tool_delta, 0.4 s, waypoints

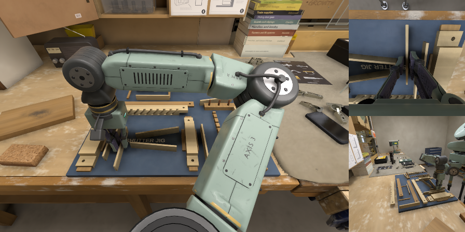R -169 382 276, 0 100 0, -100 0 -1, 14. Base. Head 0 44. Camera 432, 0 69 72, 100 0 0

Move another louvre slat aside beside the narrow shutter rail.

R500500500500500500486 B500500500 E500500
